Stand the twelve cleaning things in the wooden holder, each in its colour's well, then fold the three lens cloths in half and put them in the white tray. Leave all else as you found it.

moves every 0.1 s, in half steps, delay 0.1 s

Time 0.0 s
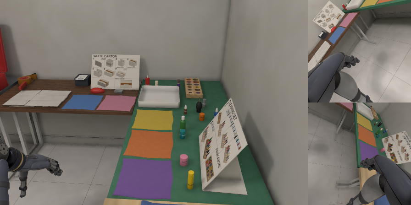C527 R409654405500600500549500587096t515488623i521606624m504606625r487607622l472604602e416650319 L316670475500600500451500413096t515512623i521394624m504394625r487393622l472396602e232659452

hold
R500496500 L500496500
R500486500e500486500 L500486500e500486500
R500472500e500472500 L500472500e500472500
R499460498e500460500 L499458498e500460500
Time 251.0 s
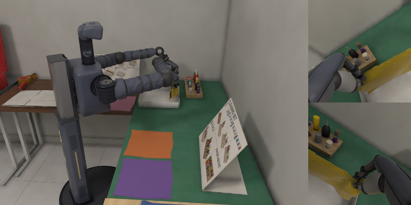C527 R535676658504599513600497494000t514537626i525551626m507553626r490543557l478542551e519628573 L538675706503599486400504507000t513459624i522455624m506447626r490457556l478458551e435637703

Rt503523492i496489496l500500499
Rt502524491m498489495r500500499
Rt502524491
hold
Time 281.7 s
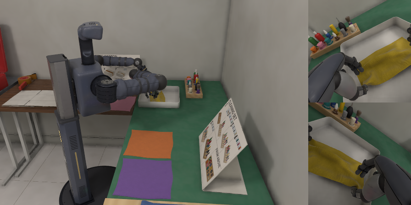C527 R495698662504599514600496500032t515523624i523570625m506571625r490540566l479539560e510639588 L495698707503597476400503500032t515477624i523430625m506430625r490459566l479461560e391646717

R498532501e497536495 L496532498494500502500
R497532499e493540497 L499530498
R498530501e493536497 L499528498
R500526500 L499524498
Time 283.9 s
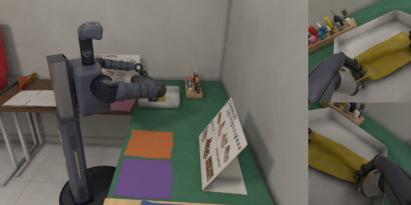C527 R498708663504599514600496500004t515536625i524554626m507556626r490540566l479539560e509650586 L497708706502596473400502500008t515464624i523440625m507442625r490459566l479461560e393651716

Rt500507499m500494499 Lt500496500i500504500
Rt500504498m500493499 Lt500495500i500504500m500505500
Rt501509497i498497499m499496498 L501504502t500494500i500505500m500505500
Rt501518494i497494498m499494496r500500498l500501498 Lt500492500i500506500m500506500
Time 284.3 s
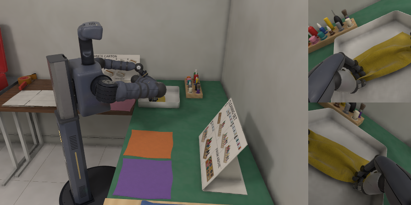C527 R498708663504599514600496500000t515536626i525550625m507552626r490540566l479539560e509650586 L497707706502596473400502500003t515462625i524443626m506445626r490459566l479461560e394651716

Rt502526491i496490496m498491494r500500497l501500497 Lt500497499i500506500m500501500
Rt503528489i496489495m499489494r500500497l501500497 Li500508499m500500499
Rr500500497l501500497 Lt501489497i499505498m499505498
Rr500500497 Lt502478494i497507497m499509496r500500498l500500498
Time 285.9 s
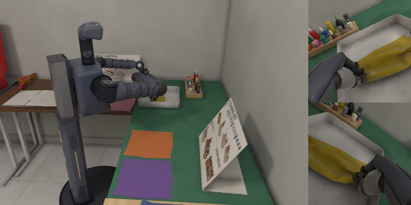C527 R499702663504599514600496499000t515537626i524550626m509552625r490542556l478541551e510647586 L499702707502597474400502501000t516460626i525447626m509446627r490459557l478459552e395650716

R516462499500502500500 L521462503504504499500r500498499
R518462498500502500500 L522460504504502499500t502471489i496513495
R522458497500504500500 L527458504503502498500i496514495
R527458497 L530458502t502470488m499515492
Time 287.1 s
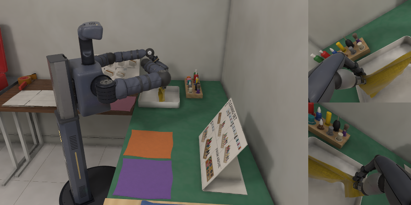C527 R517678662504599514600497494000t515537626i524550626m509552625r490543556l478541551e515630580 L520678709502598480400503507000t516460626i523446626m509446627r490457556l478458551e417640713

R540488495 L542488498
R540490495 L540490499503500501500
R541492497 L539492501
R538494496 L536494500
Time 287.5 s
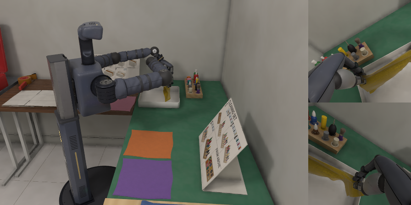C527 R526675662504599514600497494000t515537625i524550626m509552625r490543556l478541551e517628577 L529676708502598481400503507000t516460626i523446626m509446627r490457556l478458551e427639708

R534496497 L533496499502498499500
R528498496 L531496499
R526500495 L524498501502500499500
R518500498 L516498499
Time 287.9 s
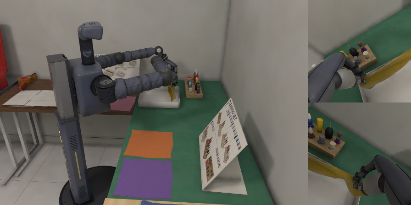C527 R534674661504599514600497494000t515537625i524550626m509552625r490543556l478541551e518627576 L536675708502598482400503507000t516460626i523446626m509446627r490457556l478458551e435637703

R506500498499502498500
hold
R497500499
hold
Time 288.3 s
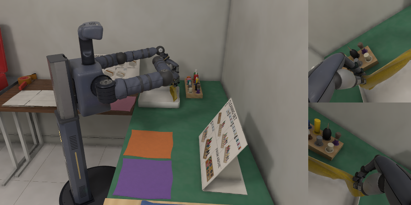C527 R536674661505599514600496493000t515537625i524550626m509552625r490543556l478541551e518627575 L539674708502598482400504507000t516460626i523446626m509446627r490457556l478458551e438637701

hold
hold
hold
hold
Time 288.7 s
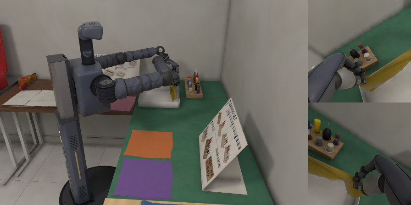C527 R536674661505599514600496493000t515537625i524550626m509552625r490543556l478541551e518627575 L539674708502598482400504507000t516460626i523446626m509446627r490457556l478458551e438637701

hold
hold
hold
hold
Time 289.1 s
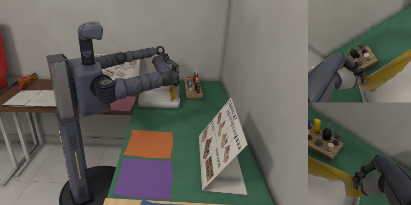C527 R536674661505599514600496493000t515537625i524550626m509552625r490543556l478541551e518627575 L539674708502598482400504507000t516460626i523446626m509446627r490457556l478458551e437637701

hold
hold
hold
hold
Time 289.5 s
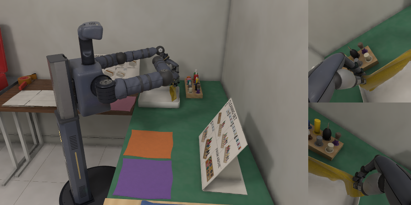C527 R536674661505599514600496493000t515537625i524550626m509552625r490543556l478541551e518627575 L539674708502598482400504507000t516460626i523446626m509446627r490457556l478458551e437637701

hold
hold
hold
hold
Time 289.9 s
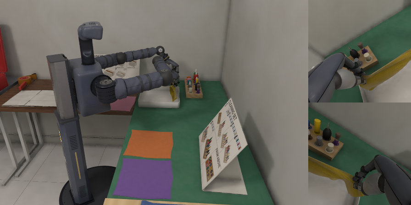C527 R536674661505599514600496493000t515537625i524550626m509552625r490543556l478541551e518627575 L539674708502598482400504507000t516460626i523446626m509446627r490457556l478458551e437637701

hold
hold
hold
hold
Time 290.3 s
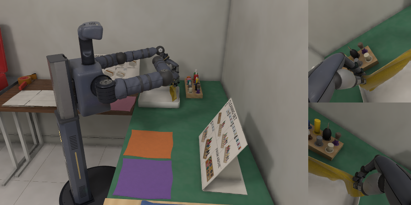C527 R536674661505599514600496493000t515537625i524550626m509552625r490543556l478541551e518627575 L539674708502598482400504507000t516460626i523446626m509446627r490457556l478458551e437637701

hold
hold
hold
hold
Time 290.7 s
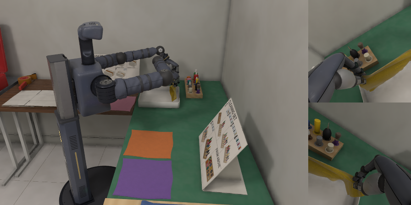C527 R536674661505599514600496493000t515537625i524550626m509552625r490543556l478541551e518627575 L539674708502598482400504507000t516460626i523446626m509446627r490457556l478458551e437637701

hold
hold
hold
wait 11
R501508497 L501508502
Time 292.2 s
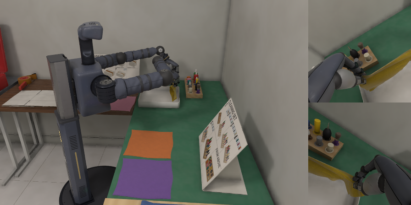C527 R536674661505599514600496493000t515537625i524550626m509552625r490543556l478541551e518627575 L539674708502598482400504507000t516460626i523446626m509446627r490457556l478458551e437637701

R504516495 L505514504
R506522494498500501500 L507520503503500501500
R504524495 L506520501
R501524494497500499500t503527489 L502520503
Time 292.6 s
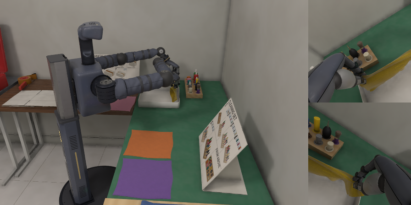C527 R537677661504599514600496493000t515537625i524550626m509552626r490543556l478541551e518628575 L540677708502598482400503507000t516460626i523446626m509446627r490457556l478458551e439638700

R497522495 L498518504502498499500
R486520497497500499500e501518502 L488518503503498498500
R476518497 L476516507
R468516499499500498500 L467514508501500497500
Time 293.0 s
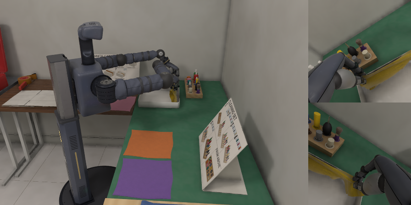C527 R535682660505599512600496493000t515537625i524550626m509552626r490543556l478541551e518631575 L539681708503599484400504507000t517460626i523446626m509446627r490457556l478458551e438640701

R462514501498500497500 L461512507e453508531
R460512501498500497500 L457512507501500497500e447502533
R458512499 L458510509e451506528
R458514499499500498500 L458510506499500498500e455514523
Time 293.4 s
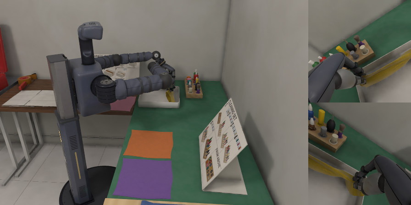C527 R528684661507599512600494493000t515538625i524550626m509552626r490543556l478541551e517633577 L531684709505599484400506507000t517460626i523446626m509446627r490457556l478458551e428642707

R461514499 L460512505501500497500e454514521
R461518499498500497500 L461516507499500496500e451508520
R461522499498500497500 L461520507
R461524499499500496500 L461522507499498496500
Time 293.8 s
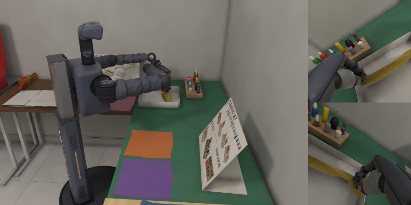C527 R520687661509599512599492493000t515538625i524550626m509552626r490543556l478541551e515634580 L523687709507598484401508507000t517460626i523446626m509446627r490457556l478458551e418644711

R464524500499500496500 L463524506
R467526501498500497500 L466524506499500496500
R468530499498500497500 L468526507
R472530497498500497500 L470528506501500497500
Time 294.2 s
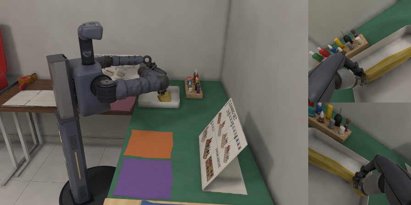C527 R513692662511599512599489494000t515538625i524550626m509552626r490543556l478541551e513637583 L516692710510598483401511507000t517460626i523446626m509446627r490457556l478458551e410647714

R474530498498500497500 L473528503499500496500
R474528498499500496500 L474526505499500496500
R474528498 L474524505501500497500
R476524499499500498500e489524509 L476522504
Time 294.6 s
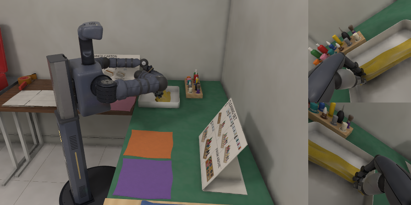C527 R508698662514598512599486493000t515538625i524550626m509552626r490543556l478541551e511640586 L511698710512598483401514507000t517460626i523446626m509446627r490457556l478458551e403650715

R477522498e490530507 L479520504501500497500
R479520497499500498500e490530507 L480518506
R482518498e490526507 L482516505
R484516498e492520506 L483512504
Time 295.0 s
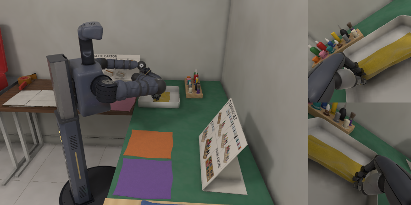C527 R504702662515598512599485494000t515538625i524550626m509552626r490543556l478541551e509646588 L507702710514598483401515507000t517460626i523446626m509446627r490457556l478458551e399651715

R488512496499500498500 L486510504
R491508497 L492506503
hold
hold
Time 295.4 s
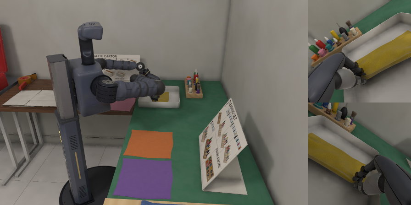C527 R502704663516598512599484494000t515538625i524550626m509552626r490543556l478541551e507648589 L505704711514598483401515507000t517460626i523446626m509446627r490457556l478458551e396652716

R499502496
Rt503526490
Rt502517493i498496498m497495496r499499502l500499501 Lt500481493i499507497m497507495r500501502l500501501
Rt501500498i500512502m497507499r500497506l501499503 Lt499501498i501492500m497495498r500503506l501501502
Rt500487499i501517500m498516499r500498507l501498507 Lt498516499i500486500m499485499r500503509l501502507
Rt500483500i500518499m499517500l501499505 Lt498518498i500484500m499484499l500502505
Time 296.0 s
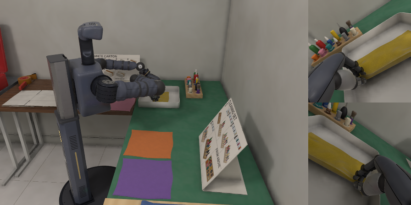C527 R502704662516598511599484494002t516539624i524556627m507556625r490541559l478540553e507648589 L505704711514598483401515507002t517459625i524442626m507444625r490459560l478459553e396652716

Rr500500502 L498500497499500498500t499516499i499490499l500501503
Rt500494500i499505499m500504500r500500502l500500502 Lt500506499m499496500r500500502l500500502
Rt500499500i500501500r500500502 L499500498i500500499
Rr500500502l500500502
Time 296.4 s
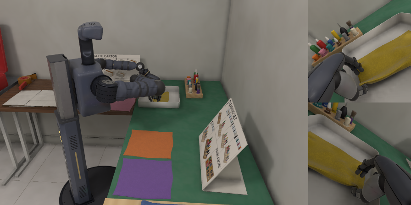C527 R502704662516598511599484494032t515523624i524570625m507570625r490541564l479539558e507648589 L505704711514598483401516507032t515477624i523430625m506430625r490460566l478461558e396652716

Ll500500501
Rr500499501l500500501
R500498500
L500498500
R500496500 L500496500
R502494499 L502494499
R504492499 L503492498
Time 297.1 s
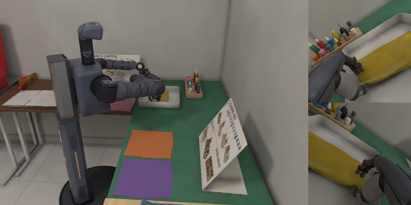C527 R502704662516598511599484494032t515523624i524570625m507570625r490540566l478539559e507648589 L505703711514598483401516507032t515477624i524430625m506430625r490460566l478461559e396652716

R504490499 L504488499
R504484499 L506482498
R506480498 L507480500
R506478498 L506478498
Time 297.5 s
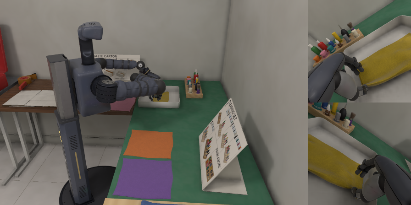C527 R503701662516598511599484494032t515523624i524570625m507570625r490540566l478539559e508647588 L506700711514598483401516507032t515477624i524430625m506430625r490460566l478461559e397651716

R504478499 L504478499
R504480499 L504480499
R504484499 L503484501
L502490499
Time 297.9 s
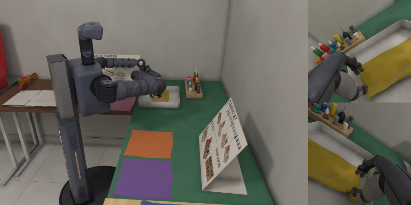C527 R504697662516598511599484494032t515523624i524570625m507570625r490540566l478539559e509644588 L507696711514598483401516507032t515477624i524430625m506430625r490460566l478461559e397650716

hold
hold
hold
R500484493497500502500t500499500m500501500 L499492491506498501500i500499501m500499500
R502470482495498503500 L497480481509494503500
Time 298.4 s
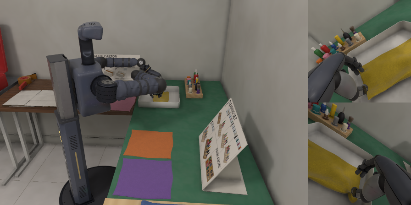C527 R504696662516598511599484494032t515523624i524570625m507570625r490540566l478539559e509643588 L507695711514598483401516507032t515477624i524430625m506430625r490460566l478461559e398650716

R504460471498496504500e521462477 L496464472508492504500t500501500i500499500
R507460460501492504500e531438460 L492456462505490504500
R513470443501484504500e541438439 L485466445503484505500
R517484428499476506500e544460415 L474484428502476506500
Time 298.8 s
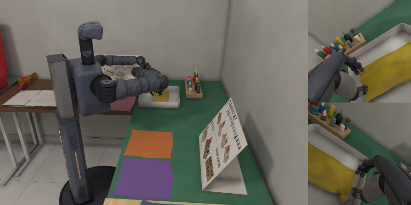C527 R505689656513599510599487497033t515523624i524570625m507571625r490540566l478539559e513635583 L506689705513599489401513502033t515477624i524429625m506429626r490460566l478461559e397645717

R519494417499470506500 L468496416499470506500e492490503
R522502413499468506500 L465502408498468504500
R523504415499468506500 L466502405498468504500
R521508419499468506500 L466508405499468506500
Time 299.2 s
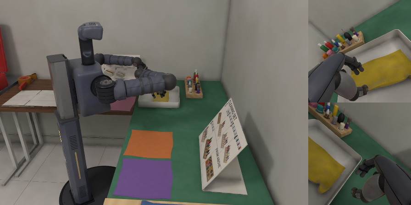C527 R509687640507599512598490518033t515523624i524570625m507571625r490540566l478539559e523629562 L500687688511599492402509482034t515478624i524429625m506429626r490460566l478461559e395643717

R520508422499468506500 L468508406499468506500
R520510422498468504500 L470510405498468504500
R519512425498470504500 L473512405498468504500
R518514430498472504500e484516386 L475514408496470505500
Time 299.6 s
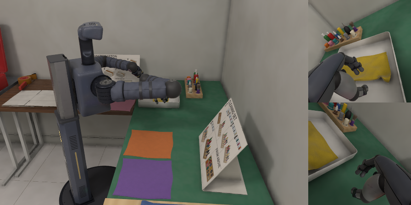C527 R513689623501599512591494541033t515522624i524570625m507571625r490540566l478539559e526628535 L493689668510599493409506459034t515478624i524429625m506429626r490460566l478461559e405648715

R516512441498476504500 L478514421498476504500
R514510452499480503500 L482510433499480503500
R510508465499484503500 L486508450499484503500e557512470
R507504474498488501500 L490506463498488504500
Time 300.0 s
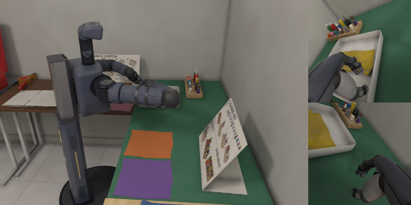C527 R517691609497599511582497557033t515522624i524570625m507571625r490540566l478539559e522630514 L488691650509599494418504443034t515478624i524429625m506429626r490460566l478461559e421654708

R503502486500494500500 L494504480
hold
R500500500
hold
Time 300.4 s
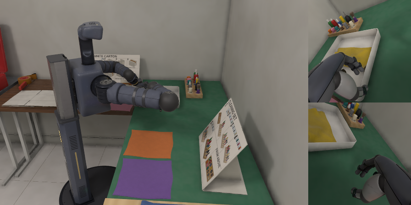C527 R518692606496599510579497562033t515522624i524570625m507571625r490540566l478539559e520631508 L487692645508599493421502438034t515478624i524429625m506429626r490460566l478461559e427655705

hold
B500500494
B499500484
B497500471
